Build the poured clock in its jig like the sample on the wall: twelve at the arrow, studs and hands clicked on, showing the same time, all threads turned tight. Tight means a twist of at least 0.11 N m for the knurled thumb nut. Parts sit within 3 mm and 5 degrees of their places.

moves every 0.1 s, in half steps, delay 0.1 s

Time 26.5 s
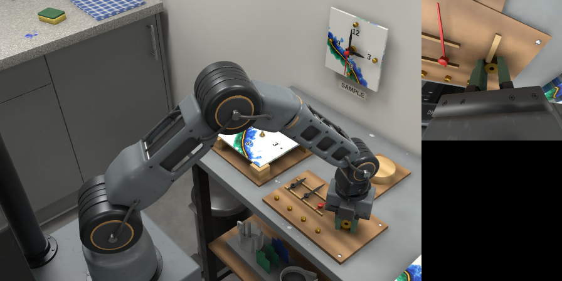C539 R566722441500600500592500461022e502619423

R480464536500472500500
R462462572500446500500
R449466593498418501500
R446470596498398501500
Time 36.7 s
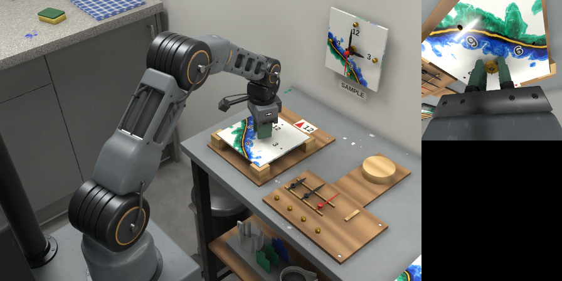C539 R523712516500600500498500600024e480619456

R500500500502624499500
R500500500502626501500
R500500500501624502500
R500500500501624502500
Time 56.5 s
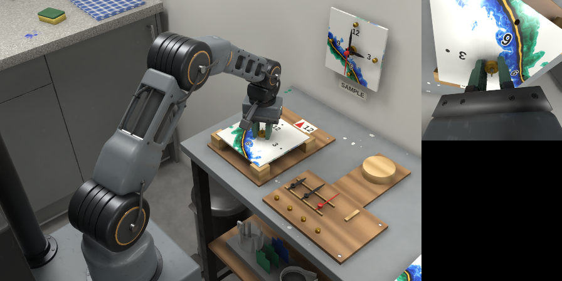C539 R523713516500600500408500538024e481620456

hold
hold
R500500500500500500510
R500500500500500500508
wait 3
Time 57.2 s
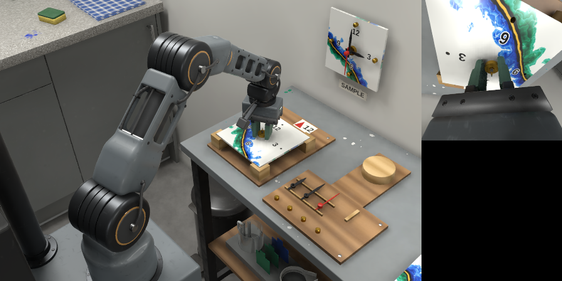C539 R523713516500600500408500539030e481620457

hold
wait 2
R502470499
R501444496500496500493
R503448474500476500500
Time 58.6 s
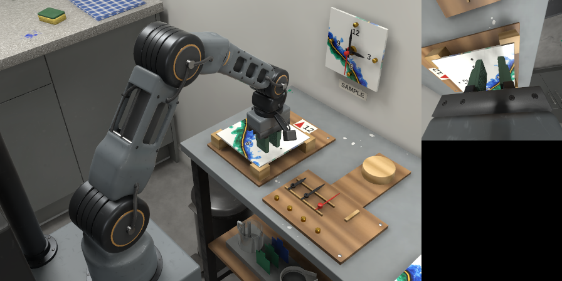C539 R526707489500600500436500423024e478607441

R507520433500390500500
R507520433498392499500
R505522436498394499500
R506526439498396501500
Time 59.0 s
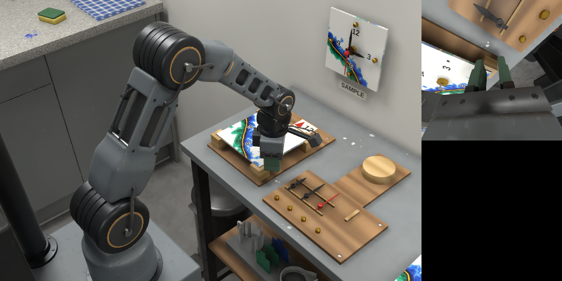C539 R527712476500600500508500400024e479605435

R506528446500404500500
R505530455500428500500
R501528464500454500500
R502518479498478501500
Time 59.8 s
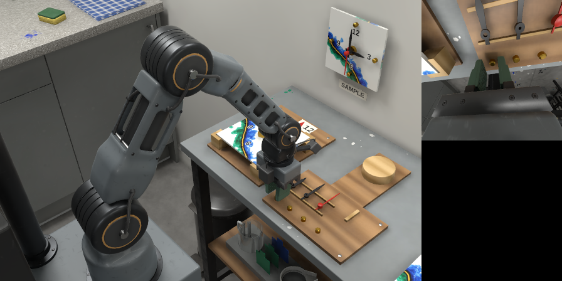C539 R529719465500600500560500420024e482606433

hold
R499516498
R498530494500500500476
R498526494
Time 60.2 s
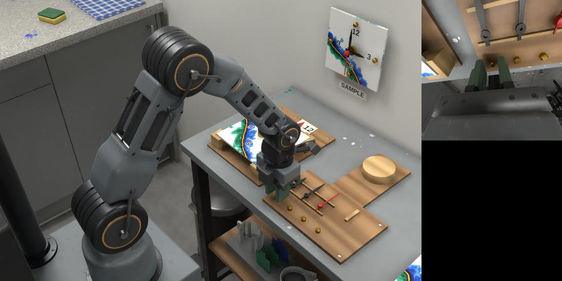C539 R528722464499600500560500420024e483607434

hold
hold
hold
hold
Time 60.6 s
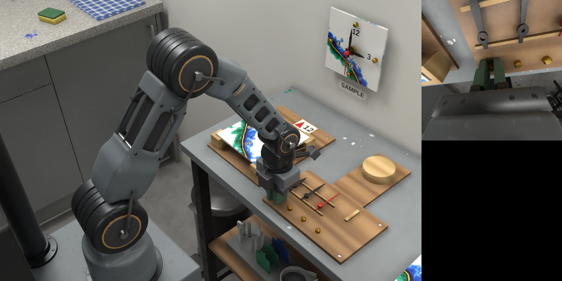C539 R528723464500600500560500420011e484607434

hold
hold
R500486500
R502472506
R506460534
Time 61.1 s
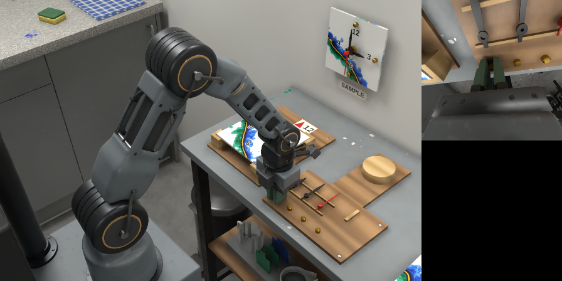C539 R529720464500600500560500420011e483606433

R511454570
R515458598
R517464610
R520474611502500499500
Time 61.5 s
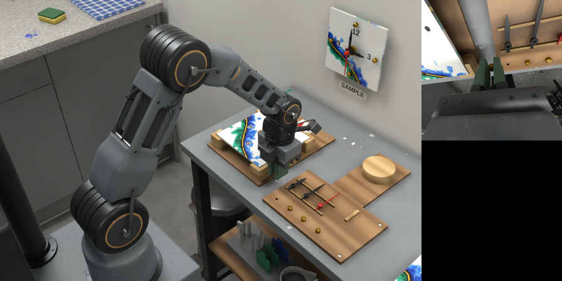C539 R532711485500600499560500420011e482608439

R518484605
R514500579
R511508555
R504510526
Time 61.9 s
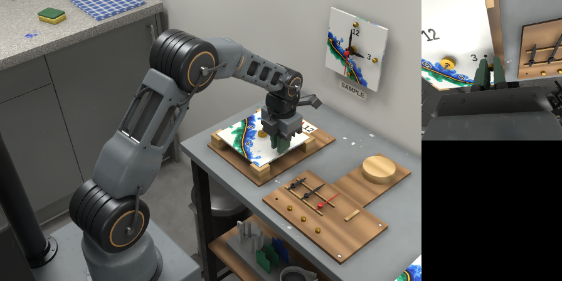C539 R534711500500600500560500420011e484615448

R500504508
hold
hold
R502506499
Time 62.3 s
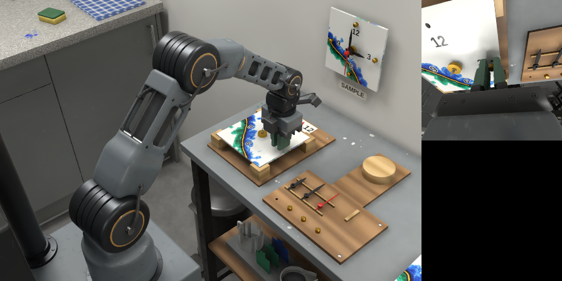C539 R534711501500600500560500420011e484616449

R502510499
R502512501
R501510502
R500506500
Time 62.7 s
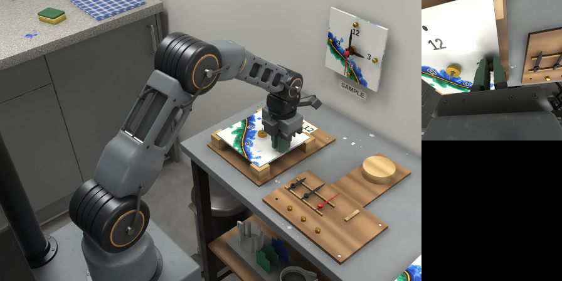C539 R534713501500600500560500420011e485617449

hold
hold
hold
R500504500
R500510500
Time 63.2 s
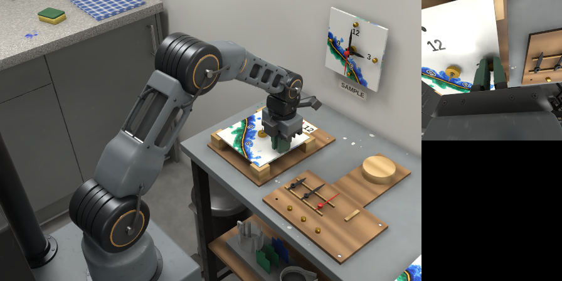C539 R534714501500600500560500420011e485617449

R500512500
R500516500
hold
hold
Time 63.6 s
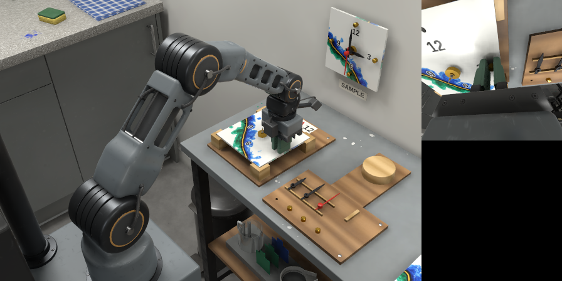C539 R534714501500600501560500420011e486617450

R499504498
R499496498
R499494498
hold
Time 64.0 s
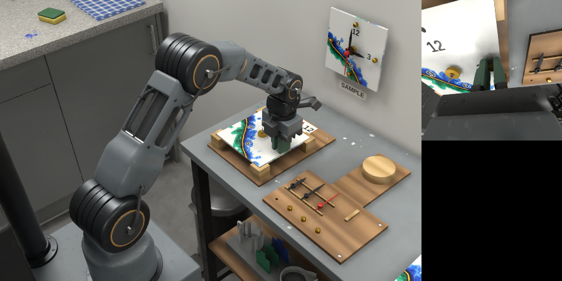C539 R534714501500600500560500420011e485617449

hold
R499494498
R499492498
R499496498
R499498498
R499500498
hold
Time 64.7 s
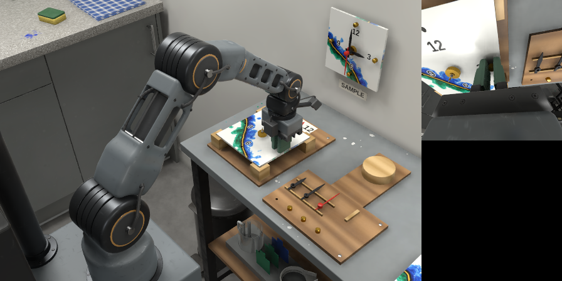C539 R534713501500600500560500420011e485617449

hold
R499506498
R499512498
R499516498
R499520498
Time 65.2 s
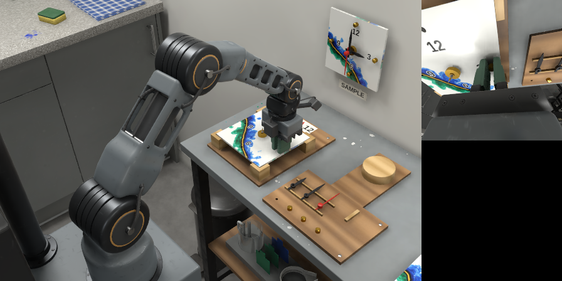C539 R534714501500600501560500420011e486617450

hold
R499518498
R499506498
R499496498
R499494498
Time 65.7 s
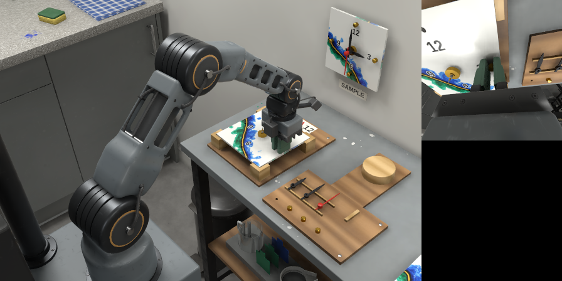C539 R534714501500600500560500420011e485617449

hold
R499494498
hold
hold
R499494498
hold
hold
R499498498
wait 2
R499498498500500500513
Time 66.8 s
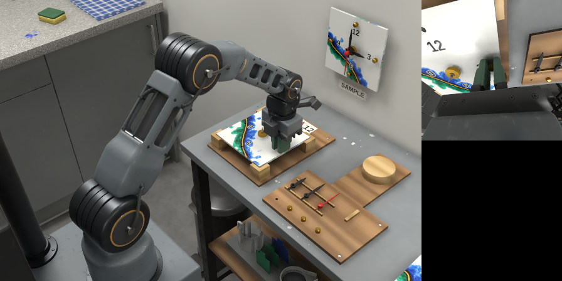C539 R534714501500600500560500420011e485617449

hold
hold
hold
hold
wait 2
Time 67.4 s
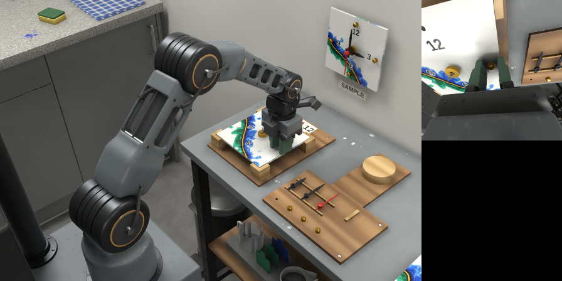C539 R534713501500600500560500420024e485617449

hold
R501492502
R501480502
R500476500500500500476
hold
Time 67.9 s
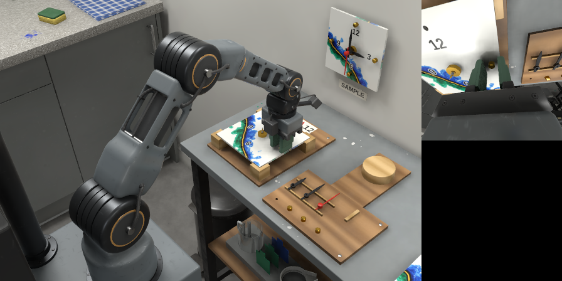C539 R534711501500600500560500420024e484616449

hold
hold
R500500500
hold
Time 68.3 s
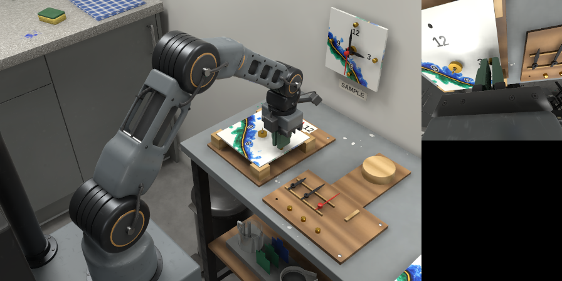C539 R534710501500600500560500420000e484615448

R500502500
R500508500
R500514500
R500516500
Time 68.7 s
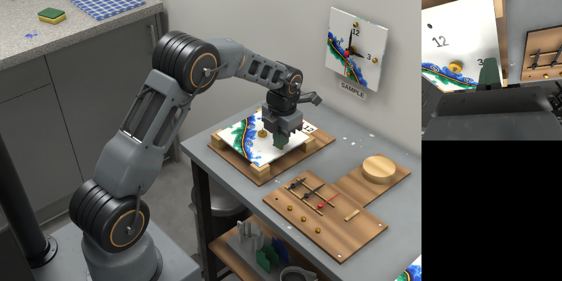C539 R534711501500600500560500420000e485616449

R500516500
R500522500
R500526500
hold
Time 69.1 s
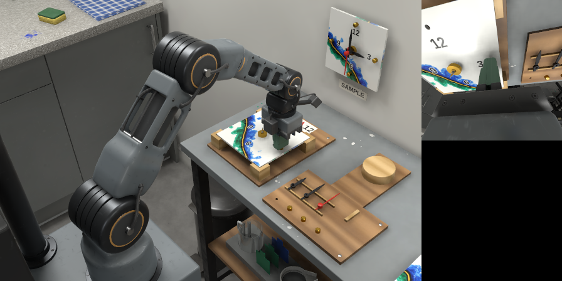C539 R534711501501600501560500420000e485616449

R500516500
R500498500
R500490500
R500488500
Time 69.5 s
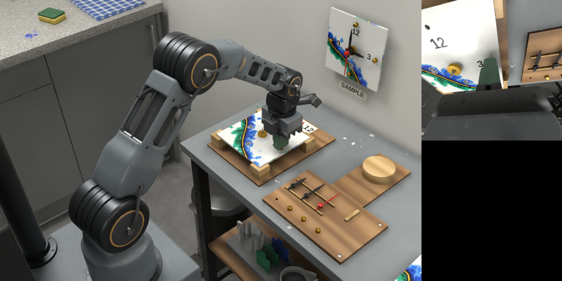C539 R534711501500600500560500420000e485616449

hold
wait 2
R500500500500500500523
hold
hold
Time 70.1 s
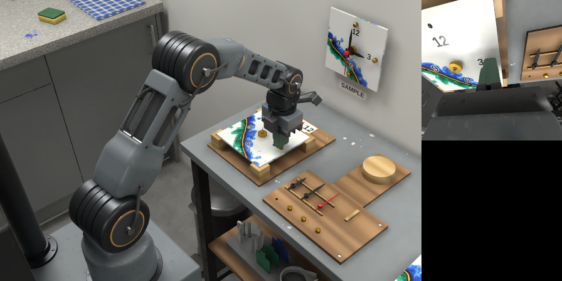C539 R534710501500600500560500420000e484616448

hold
hold
hold
hold
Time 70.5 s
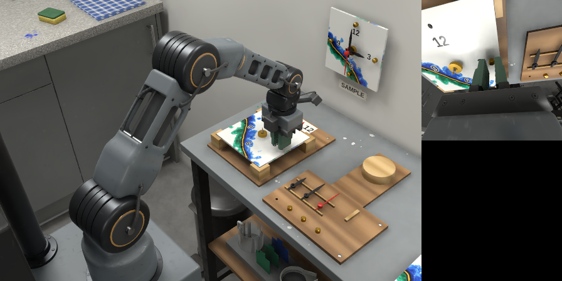C539 R534710501500600500560500420023e484616448

hold
R500508500
R500520500
R500524500500500500477
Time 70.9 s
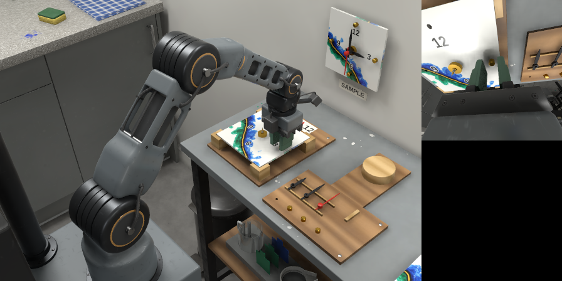C539 R534712501500600500560500420023e485616449

hold
hold
R500500500
hold
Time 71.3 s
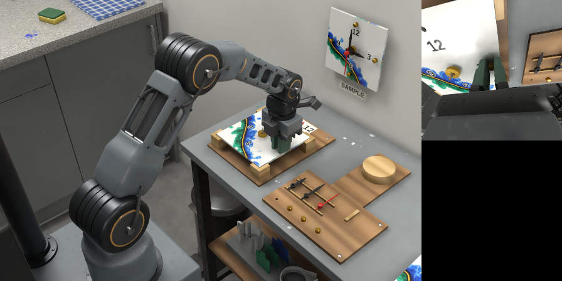C539 R534713501500600500560500420011e485617449

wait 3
R500498500
R500494500
hold
hold
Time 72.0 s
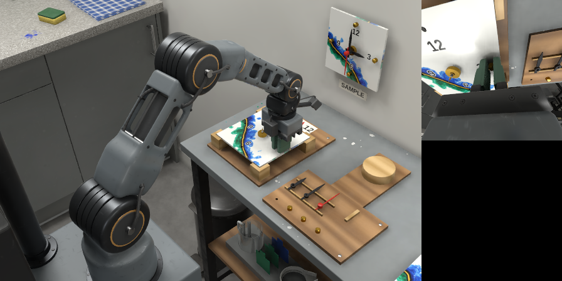C539 R534713501500600500560500420010e485617449

hold
R500498500
hold
R499500498
R500506500
